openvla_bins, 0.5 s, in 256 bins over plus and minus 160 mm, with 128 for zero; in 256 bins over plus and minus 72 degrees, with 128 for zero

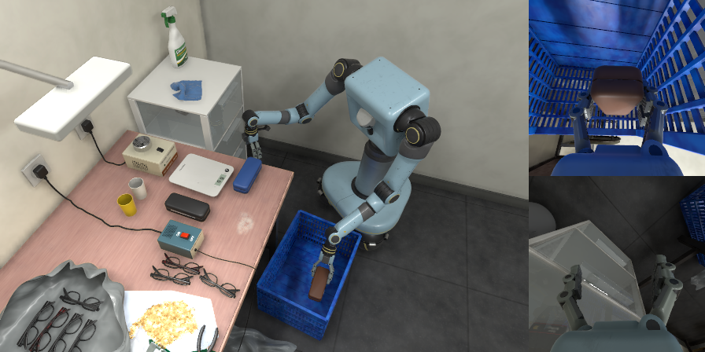R -66 -133 1945, 1 65 76, 46 67 -58, 104. L 273 494 1749, -21 94 27, 92 28 -26, 64. Camera 1840, -1 -66 -75

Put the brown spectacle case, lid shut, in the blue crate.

128 128 128 128 128 128 255 129 151 153 128 128 128 133
